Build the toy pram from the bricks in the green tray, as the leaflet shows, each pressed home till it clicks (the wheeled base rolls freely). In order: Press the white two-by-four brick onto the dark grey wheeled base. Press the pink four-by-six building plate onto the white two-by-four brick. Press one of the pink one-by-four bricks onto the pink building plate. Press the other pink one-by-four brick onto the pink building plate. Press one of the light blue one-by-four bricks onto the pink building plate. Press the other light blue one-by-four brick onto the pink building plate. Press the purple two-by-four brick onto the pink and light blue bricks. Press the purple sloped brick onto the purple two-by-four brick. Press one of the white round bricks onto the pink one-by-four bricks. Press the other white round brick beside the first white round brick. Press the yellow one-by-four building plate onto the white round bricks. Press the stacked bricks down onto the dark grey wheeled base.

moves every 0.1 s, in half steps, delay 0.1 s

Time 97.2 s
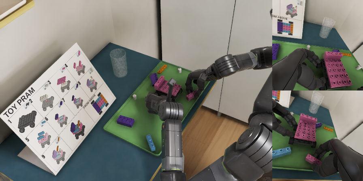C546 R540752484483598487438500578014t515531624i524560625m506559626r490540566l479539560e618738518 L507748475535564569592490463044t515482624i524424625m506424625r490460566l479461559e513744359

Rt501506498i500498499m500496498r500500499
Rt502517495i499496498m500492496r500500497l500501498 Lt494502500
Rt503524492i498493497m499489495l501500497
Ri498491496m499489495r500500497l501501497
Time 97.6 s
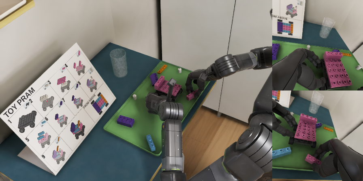C546 R540752484484598487438500578011t515532624i524559625m507558625r490540564l478539558e618738518 L507748475535564569592490463044t515483624i524424625m506424625r490460566l479461559e513744359

Rt502521493r500500497l501501498
Rt501520493r500500497l501500498
Rr500500497l500500498 Li500499500
Rr500500497l500500498
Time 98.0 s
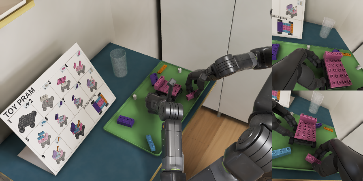C546 R540752484484598487438500578010t516533624i523559625m506558625r490540561l479540555e618738518 L507748475535564569592489463044t515483624i523424625m506424625r490460566l479461559e513744359

R500492500500496500500 Lt495502500
R500474500502490501500r500501497l500501498
R492454499502482501500
R476436497502476501500
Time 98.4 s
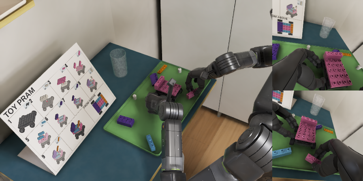C546 R540748484484598487434499575010t515533624i523559625m506558625r490540558l478541553e618737518 L507748475535564569592489463044t515483624i524424625m506424625r490460566l479461559e513744359

R458430493502470501500i499491497r500501499l500501498e446460517
R442436490503468499500
R436450490500468500500
R438472491500470500500r499502499
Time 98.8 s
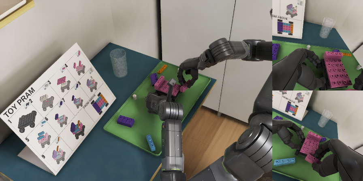C546 R530735483487598486419498559010t515533624i523559625m506558625r490541557l478542551e608729522 L507748475535564569592489463044t516483624i524424625m506424625r490460566l479461559e513744359

R454496494501472503500
R476514497501480503500 Lt494503500
R494520500499488502500
R500512500
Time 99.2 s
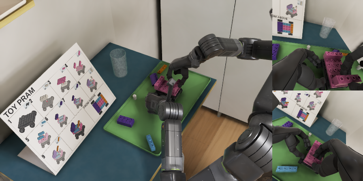C546 R522735481490598484410498544010t515533624i523559625m506558625r490543556l478542551e603727521 L506748475535564569592489463044t516483624i524424625m506424625r490460566l479461559e513744359

hold
hold
hold
R503500499502502501500
R503500499503504499500
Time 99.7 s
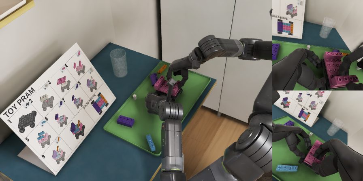C546 R522736481489598483410497543010t515533624i523559625m506558625r490543556l478542551e604728522 L506748475535564569592489463044t516483625i524424625m506424625r490460566l479461559e513744359

Lt494502500
R501498498 Li500500499
R503500499
R502502501 Lt494501500
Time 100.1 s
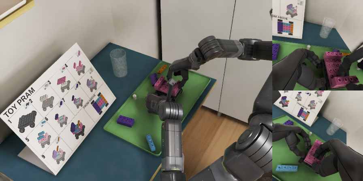C546 R522736481490598485410498544010t515533624i523559625m506558625r490543556l478542551e604728521 L506748475535564569592489463045t516484625i524424625m506424625r490460566l479461559e513744359

R502504501 Li500500501
R500504500
hold
Rt500520493 Lt494500499
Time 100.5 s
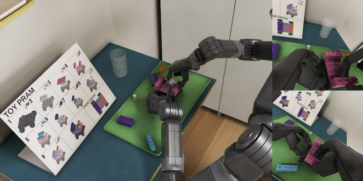C546 R522737481489598485410497544010t515533624i523559625m506558625r490543556l478542551e604728521 L506748475535564569592489463045t516484625i524423625m506424625r490460566l479461559e513744359

hold
hold
R502508501t502530487i498486495m499484492
R502514501t502533484i497484494m499482491
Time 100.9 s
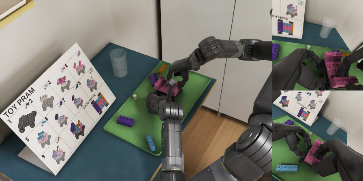C546 R522737481489598485410497544010t515533624i523559625m506558625r490543556l478542551e604728521 L506748475535564569592489463045t516483624i524423626m506424625r490460566l479461559e513744359

R502518501t503534483i497483493m498481490
R500520500
Lt494500500
R500516500501500498500t502534484 Li500501499
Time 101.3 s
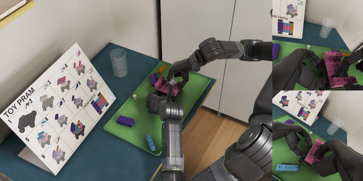C546 R522738481489598485410497544009t516534624i523559625m508557625r490543556l478542551e605729521 L507748475535564569592490463045t516483624i524423626m506424625r490460566l479461559e513744359

R501510498
R501506498
R501502498 Li499500500
R501500498
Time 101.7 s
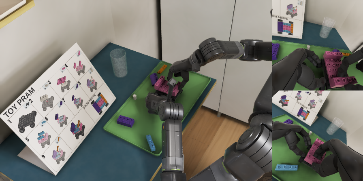C546 R522738481489598485411497545009t516533624i523558625m510557625r490543556l478542551e605729521 L507748475535564569592489463043t516482624i524424625m506424625r490460566l479461559e513744359

R501500498
hold
Li500500501
hold
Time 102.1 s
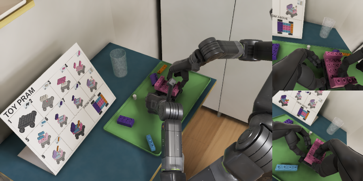C546 R522738482489598485411497545009t516534624i523558625m510557625r490543556l478542551e605728521 L507748475535564569592489463044t516483624i523424625m506424625r490460566l479461559e513744359

Ri497485494
R501500498
Rt500525490i498489496m496486493 L501504498t497496500i500504500m500504500
Rt500508498i500497499m498496498 L498490493497506503500t499495500i500506500m500505500
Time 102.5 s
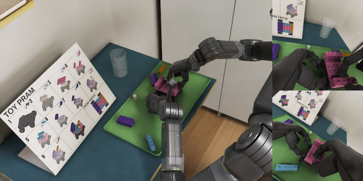C546 R522738481489598485410497545009t516534624i523559625m510557625r490543556l478542551e604728521 L507748475535564569592489463044t516483625i524424626m506424625r490460566l479461559e513744359

Rt500499500i501500500m501500500 L494476487494514505500m500505500
Rt500499500i500501500m501501500 L490472484492524504500t500495500i500504500m500504500
R501496498t500499500i500502500m501502500 L491480482492532506500m500501500
R500478500496502501500t500499500i500503500m501503500 L492484479491536508500t501493499i500504499m500503499r500500499l500500499
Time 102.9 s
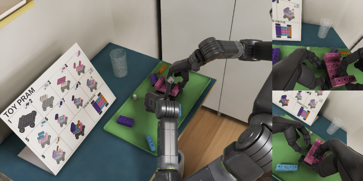C546 R522738481490598485410497544013t516531624i524560625m509558625r490543556l478542551e604728521 L506745473540567563588490454034t515479625i524430626m506429625r490460566l479461559e508740357

R500462506488504505500t500495500i500507500m501509500r500499502l500499501 L493486477491538510500t500498500i500501500m500501500r500500501l501500500
R503466524479508508500t499489500i500512500m499514500r500498504l500498504 L491488474491538510500
R505484544470510509500t499487500i500514500m499515500r501497505l501497504 L493490475491538510500i500498500r500500501l500500501
R508500553465510512500t499491500i500509500r500499506l501499505 L495490475491536510500i500499500
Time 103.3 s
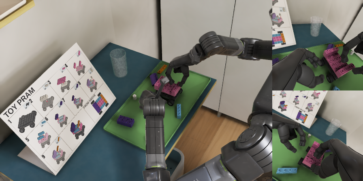C546 R522732483486596477412499547026t516526624i524567625m510567625r490542558l478541552e606728522 L504742467550574545574491433028t515475624i524432626m506431625r490460566l479461559e501730354

R508510555464512514500m497504500 L495492475493536510500
R506516552464512514500r500500504l500500502 L495494475494538511500
R506522548464512514500r500500502l500500502 L496494473494538513500
R504528541466510514500r500500502 L496494473496536513500
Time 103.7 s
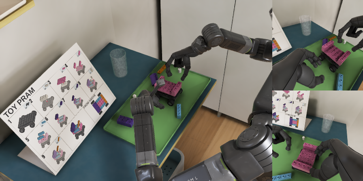C546 R523734494475585454416504554044t515517624i524576625m507576625r490541564l478539557e621732523 L503741462554580527553492416029t515475625i524431626m506431625r490460567l478461560e497724353

R502534532468510515500l501500502 L494494473496538513500
R500536515470510514500r500500501e547524479 L496494473496538511500
R498534499477508512500 L496494473498538512500
R497520495487506506500 L496496472498536512500
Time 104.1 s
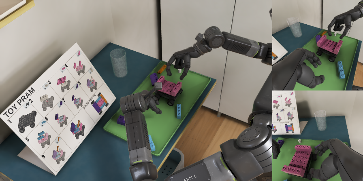C546 R523740500463569438419509558044t515517624i524576625m506576625r490541566l479539559e633737519 L501740455552585509529493405029t515475625i524431626m506431625r490460567l478461560e495720353

L496496472500536515500
L496496472500538515500
L496496472500538513500
L496496473503536511500
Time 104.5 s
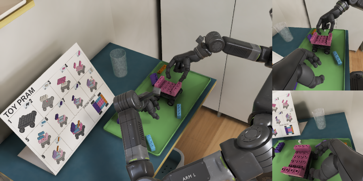C546 R522743499459564435421510560044t515517624i524576625m506576625r490540566l479539559e635739517 L500740449543590496503494400029t515475625i524431626m506431625r490460567l478461560e493718354

L498496472505536512500
L499496470505538512500
L497496470504538514500
L496496472505538512500
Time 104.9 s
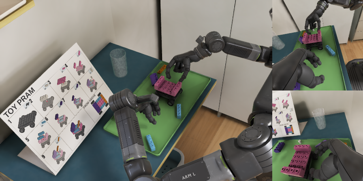C546 R522743499459564435421510560044t515517624i524576625m506576625r490540566l479539559e635739517 L498740443533594488476496403029t515475625i524431626m506431625r490460567l478461560e493716354

L496498472505536510500e495488494
L499498470507536511500
L498498468507536511500
L497498470510536509500
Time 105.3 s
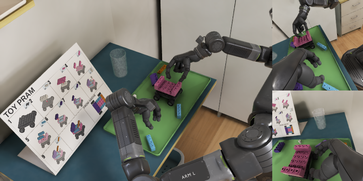C546 R522743499459564435421510560044t515517624i524576625m506576625r490540566l479539559e635739517 L497740437521597484451497413029t515475625i524431626m506431625r490460567l478461560e492714353

L497500470510536509500
L497502470508538509500
L499502470508538507500
L498502472510536507500
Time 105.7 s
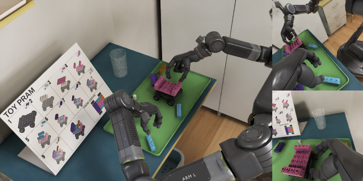C546 R522743499459564435421510560044t515517624i524576625m506576625r490540566l479539559e635739517 L496740430510599487429498430029t515475625i524431626m506431625r490460567l478461560e492714352

L498504472513536506500
L499506477511538506500
L500510481511536506500
L500512487511534504500
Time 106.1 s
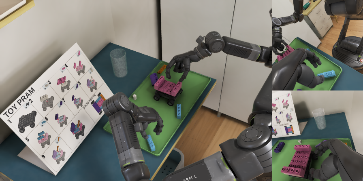C546 R522743499459565435421510560044t515517624i524576625m506576625r490540566l479539559e635739517 L495742425503600493413499451029t515475625i524431626m506431625r490460567l478461560e492714350

L501514492510530503500
L501508498506518502500
hold
hold
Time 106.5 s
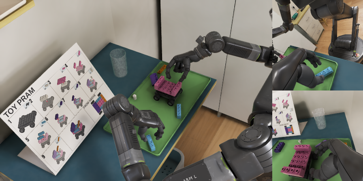C546 R522743499459565435421510560044t515517624i524576625m506576625r490540566l479539559e635739517 L494744424500600500404500470029t515475625i524431626m506431625r490460567l478461560e493715350

L503498499
hold
hold
R503498497 L503498499
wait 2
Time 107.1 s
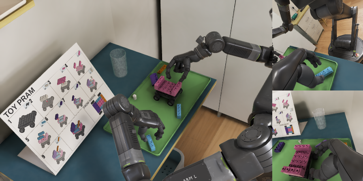C546 R522743499459564435421510560044t515517624i524576625m506576625r490540566l479539559e635739517 L494744424500600500404500470029t515475625i524431626m506431625r490460567l478461560e493715350

R501498498
R496506492 L497500501
R494514487 L494506505500502500500
R492516485 L496514505
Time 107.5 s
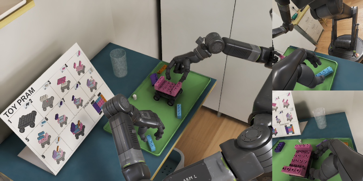C546 R521744498460564435421510560044t515517624i524576625m506576625r490540566l479539559e635739517 L494745424500600500404500471029t515475625i524431626m506431625r490460567l478461560e493715350

R494516487 L499522502
R498516493 L503524499
R501516498 L503520499
L502514501
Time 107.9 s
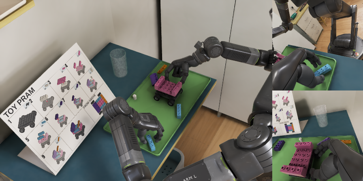C546 R520747496459564435421510560043t515517624i524576625m507574624r490540566l479539559e634741515 L494750424500600500404500471029t515475625i524431626m506431625r490460567l478461560e493717351

R501506498m500503501 L500508500
Rm500502501 L500504500
Rt497501501
Rt497501501i500501501
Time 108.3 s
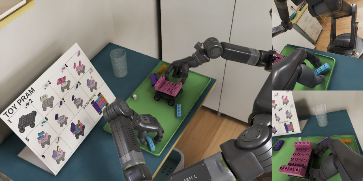C546 R520748496459564435421510560044t517517624i524576625m506576625r490540566l479539559e634742514 L493752424500600500404500471029t515475625i524431626m506431625r490460567l478461560e494718351

Rt497500500
Rt496500499
Rt496499499
Ri499500500 Lt500494500i500506500m500505500
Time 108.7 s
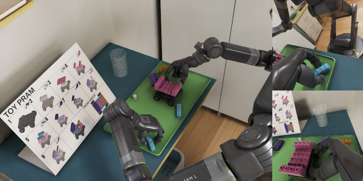C546 R520748496459564435421510560044t517518624i524576626m506577626r490540566l479539559e634742515 L494752424500600500404500471029t515475625i524431626m506431625r490460567l478461560e494718351

Rt495499500
Ri499500499 Lt500494500i500506500m500505500
Lt500495500i500506500m500505500
Rt495499500m501500500 Lt500495500i500506500m500505500
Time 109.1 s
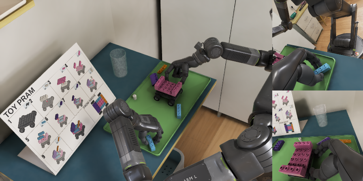C546 R520748496459564435421510560044t516518624i524576625m506577626r490540566l479539559e634742514 L494751424500600500404500471017t515469625i524438626m506436625r490460567l478461560e494718351

Lt500495500i500506500m500505500
Rt494499500 Lt500499500i500501500m500503500
Lt501490497i499505498m500504498r500500499l501500499
Ri500500501 Lt502481493i498509496m499507496r500500497l501500497
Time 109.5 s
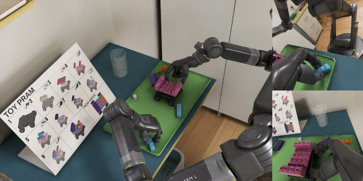C546 R520748496459564435421510560044t516517625i523576625m507577626r490540566l479539559e634742514 L494751424500600500404500471013t515468625i524441626m506440626r490460567l478461560e494718351

Lt503475490i497512495m499510495
Rt494500499m500499499 Lm499510495r500500497
Li498513495m500511495r500500497l500500498
Li498514495r500500497l500500498
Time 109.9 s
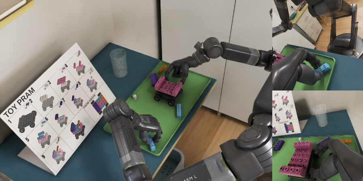C546 R520748496459564435421510560044t516517624i523576626m507576625r490540566l479539559e634742515 L493751424500600500404500471010t515465624i523440626m506440625r490460563l479461557e494718351

Rt494500500i501501500 Lt502477491r500500497l501500498
Rm500500501 Lr500500497l501499498
hold
Lr500499497l500500498
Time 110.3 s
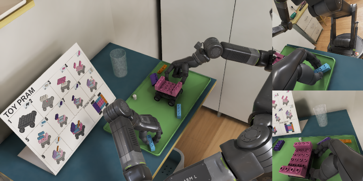C546 R520748496459564435421510560045t515517624i524577626m507576625r490540566l479539559e634742514 L494751424500600500404500471010t515466624i524441626m507440625r491460560l479460554e494718351

L500498500l500500498
Rt493501499m500501500
hold
Lt503477491r499499499l500499499
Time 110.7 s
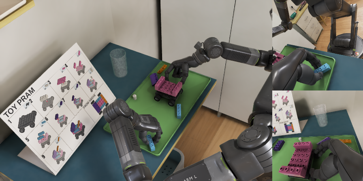C546 R520748496459564435421510560045t515517624i524577626m507576625r490540566l479539559e634742515 L493751424500600500404500471010t515466624i524441626m507440625r491459557l479460552e494718351

Rt493501500i499499500
Rm499501501 L501494503500498500500
R503508499 L505478512500492500500r500498499l500499499
Rm499501501 L510460528500484500500
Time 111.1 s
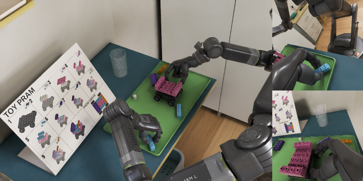C546 R520747496459564435421510560044t515517625i523576626m506576625r490540566l479539559e634742515 L494751425500600500405500470010t515466624i524441626m507440625r490459556l479459551e494718351

Rt493501499m500501500 L522454557498476499500
L530456583499472497500e489490555
Rm501500499 L534460597501470498500
L534460597500470500500
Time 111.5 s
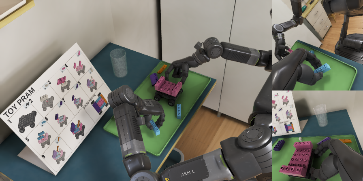C546 R520748496459564435421510560044t515518624i523576626m506577626r490540566l479539559e634741514 L498742439501600499411500454010t515466624i524441626m507440625r490457556l478458551e492716358

Rm501499500 L537464596500470500500
Rt493499500 L536464598503470499500
Rm500499500 L535464599503470499500
R503508499t492499500 L536466598501470498500
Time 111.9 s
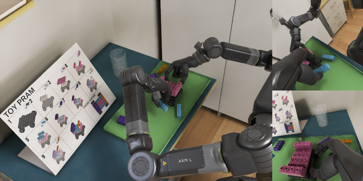C546 R520748496459564435421510560043t516518624i523576626m507577625r490540566l479539559e634741514 L506734460502600500424501435010t515466624i524441626m507440625r490457556l478458551e492714374

Ri500501499 L535470599501470498500
Rt492499499 L536474598502470501500
Ri500501500 L532482590502470501500
L529490581503470499500
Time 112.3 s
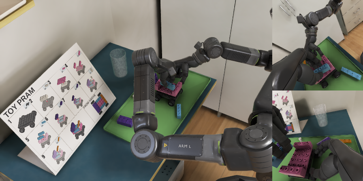C546 R520748496459564435421511560044t516517624i523576625m506576625r490540566l479539559e634741514 L514728481502600500440501420010t515466624i524441626m507440625r490457556l478458551e494711391

L518508550503476499500
Rt491500499 L510522522502482501500e505506506
L503518505
hold
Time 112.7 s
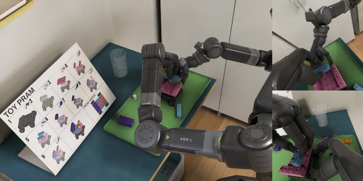C546 R520748496459564435421510560044t516517624i524576625m506576625r490540566l479539559e634742514 L518731491503600501454502411010t515466624i524441626m507440625r490457556l478458551e497710398

Rt491500500
hold
hold
hold
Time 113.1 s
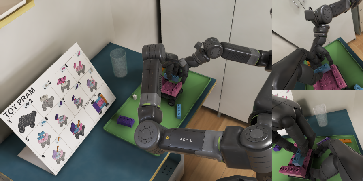C546 R520748496459564435421510560044t516517625i523577625m506576625r490540566l479539559e634741514 L518731491503600501454502411010t515466624i524441626m507440625r490457556l478458551e497710398

Rt490500499 L499500496
L497500495
Rt490501499
hold
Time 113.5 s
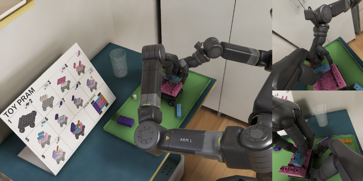C546 R520748496459564435421511560045t515517625i523577625m506576625r490540566l479539559e634741514 L517731490503600501454502411010t515466624i524441626m507440625r490457556l478458551e497711398

hold
L501498496502500507500
L501498496506500513500
L503502497
Ri500499500 L503506499
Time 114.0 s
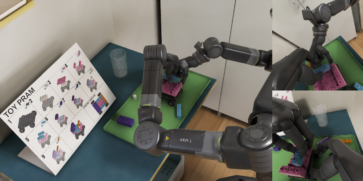C546 R520748496459564435421511560045t515517625i523577625m506576625r490540566l479539559e634741514 L517731490498600503454502411010t515466624i524441626m507440625r490457556l478458551e496711397

L501506498
L501504496
hold
L503500499
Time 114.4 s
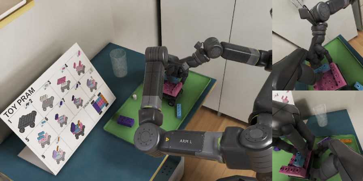C546 R520748496459564435421511560044t515517625i523576625m506576625r490540566l479539559e634741514 L517732490497600504454502411010t515466624i524441626m507440625r490457556l478458551e496712396

Rt490502498i500501500 L500502500499500497500
L500504500497500495500
L498504499498500493500
L498504499497500495500
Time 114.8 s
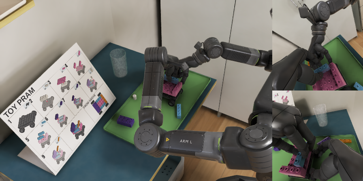C546 R520748496459564435421511560044t515517624i524576625m506576625r490540566l479539559e634741514 L517733490499600503454502411010t515466624i524441626m507440625r490457556l478458551e497712397

Rt489502499 L498502499497500497500
hold
L501498498
hold
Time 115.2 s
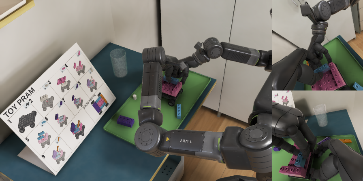C546 R520748496459564435421510560044t515517624i524576625m506576625r490540566l479539559e634742514 L517734490502600501454502411010t515466624i524441626m507440625r490457556l478458551e497712397

hold
Rt489502500 L501502498
Rm500500501 L501504498501500498500
L501508498
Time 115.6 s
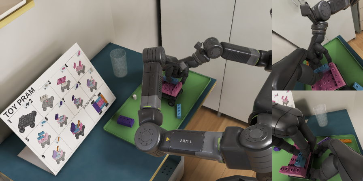C546 R520748496459564435421511560044t515517624i524576625m506576625r490540566l479539559e634742514 L517734490502600501454502411010t515466624i524441626m507440625r490457556l478458551e497712397

L498508499
Rt490501499m500500499 L498506499
Rm500500499 L501504498
L501504498
